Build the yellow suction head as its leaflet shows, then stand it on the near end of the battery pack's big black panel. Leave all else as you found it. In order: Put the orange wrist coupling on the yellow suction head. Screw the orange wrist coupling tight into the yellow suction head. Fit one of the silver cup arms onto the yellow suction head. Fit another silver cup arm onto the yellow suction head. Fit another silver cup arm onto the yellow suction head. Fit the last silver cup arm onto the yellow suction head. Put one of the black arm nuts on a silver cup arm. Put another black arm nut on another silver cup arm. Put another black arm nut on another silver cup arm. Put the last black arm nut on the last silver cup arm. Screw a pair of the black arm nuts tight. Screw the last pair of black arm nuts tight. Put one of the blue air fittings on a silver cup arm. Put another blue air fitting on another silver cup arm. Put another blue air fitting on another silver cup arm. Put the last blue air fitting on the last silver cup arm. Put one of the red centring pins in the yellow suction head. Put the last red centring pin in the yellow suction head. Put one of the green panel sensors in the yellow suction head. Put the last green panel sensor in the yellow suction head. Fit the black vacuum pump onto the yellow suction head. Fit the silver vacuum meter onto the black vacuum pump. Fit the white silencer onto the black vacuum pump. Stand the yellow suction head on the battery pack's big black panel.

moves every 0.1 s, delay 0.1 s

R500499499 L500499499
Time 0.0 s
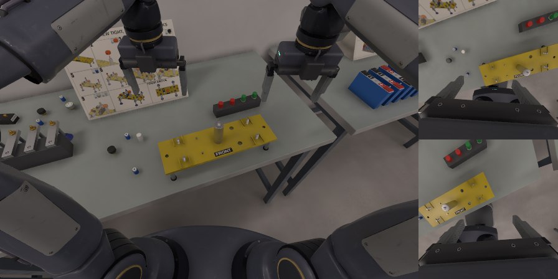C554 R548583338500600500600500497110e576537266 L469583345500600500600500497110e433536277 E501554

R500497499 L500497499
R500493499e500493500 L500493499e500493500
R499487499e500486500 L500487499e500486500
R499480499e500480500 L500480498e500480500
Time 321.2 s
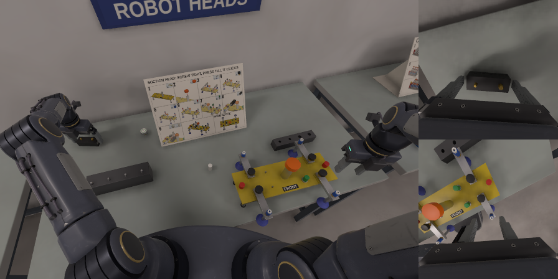C554 R607638317501600500599499486050e577536258 L361683379500600500600500496109e397594316 E501554

L501498499500500500460
L501499500500500500460
L500499500500500500460
L500499499500500500460
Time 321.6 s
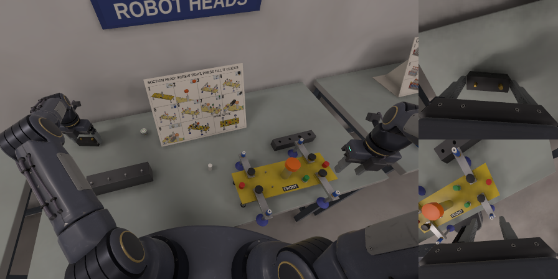C554 R607638317501600500599499486050e577536258 L361683379500600500600500496092e397594316 E501554

L500499499500500500490
L501499499500500500490
L501499499500500500490
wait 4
L502486498
L507473497500502500500
R501500498 L523465493501504500500
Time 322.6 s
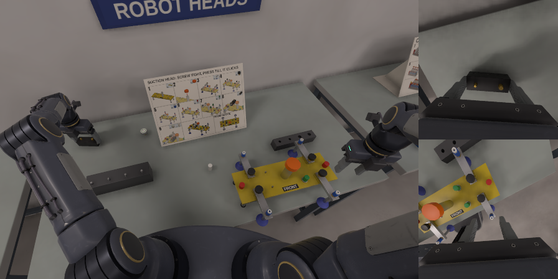C554 R607638317501600500599499486050e577536258 L362680379500600500600500496091e397589315 E501554

L542468487500506500500
L555473484500507500500
L560481483500509500500
L564487482500510500500
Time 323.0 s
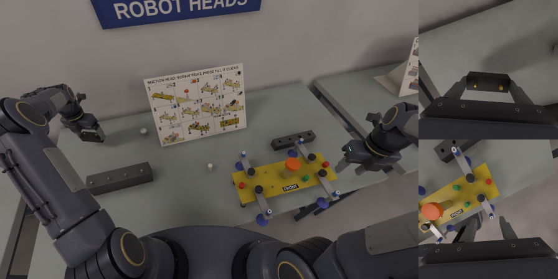C554 R607638317501600500599499486050e577536258 L376669375500600500599500489091e402574310 E501554

L565490481499511500500
L564491481499511499500
L562491482500511499500
L562492482500512500500e515482491
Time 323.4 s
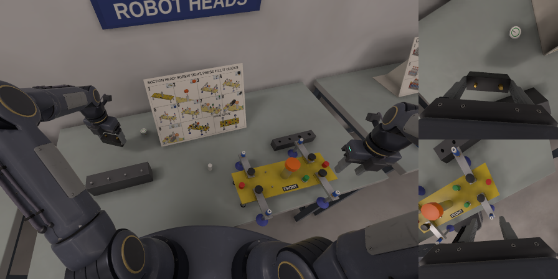C554 R607638317501600500599499486050e577536258 L403665367500600500596500473091e411560304 E501554

L563492482499513500500e515485493
L563492481499514499500e518487495
L563492481500514499500e520488496
R500499499 L564492481500514500500e520490498
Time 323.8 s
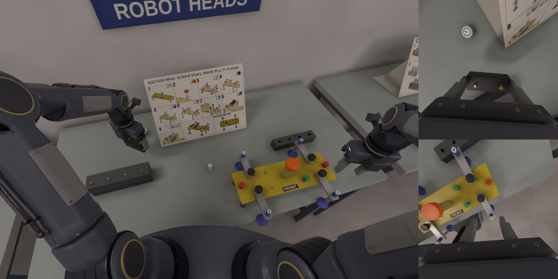C554 R607638317501600500599499486050e577536258 L433662359500600500588500453091e421551300 E501554

L563492482500514500500
L562493482500515500500
L563492482500515499500
L563492482500514499500
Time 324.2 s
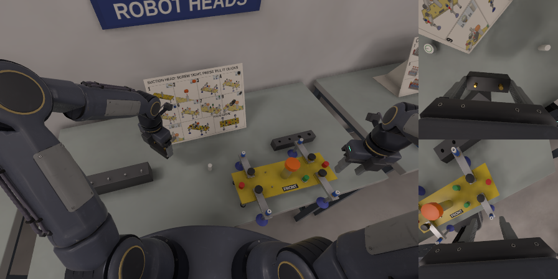C554 R607638317501600500599499486050e577536258 L456659352499600500578501438091e427549301 E501554

L563492482500514499500
L563493481499514500500
L561492482500513500500
L563492481500514500500
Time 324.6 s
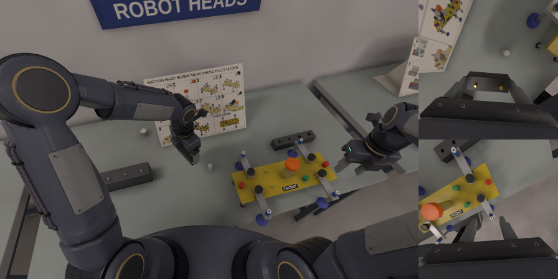C554 R607638317501600500599499486050e577536258 L486656344500600500562500421091e442548304 E501554

L562492482500513499500
L562493482500512499500
L561492482500512500500
L563493481500512500500
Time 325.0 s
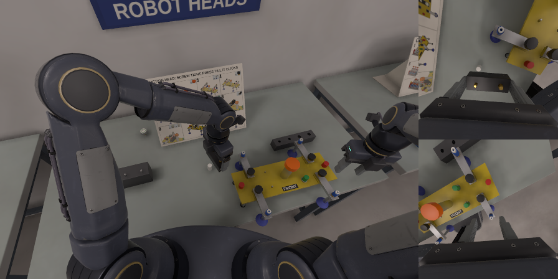C554 R607638317501600500599499486050e577536258 L513653336500600500546500411091e457550307 E501554

L563494481500510499500
L561498482500509499500
L560502482500509499500
L553510484500508500500
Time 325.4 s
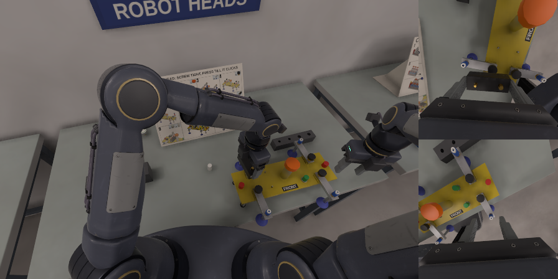C554 R607638317501600500599499486050e577536258 L540651328500600500532500405091e476557308 E501554

L542517487501506499500
L523521493501503499500
L508520497
L500511500
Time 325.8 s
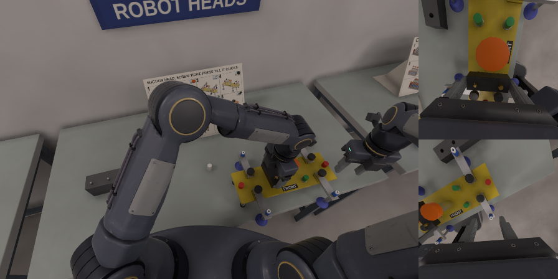C554 R606638317500600500599500486050e576536258 L555659324499600500525500403091e487564309 E501554

L498503500
hold
L498499499
hold
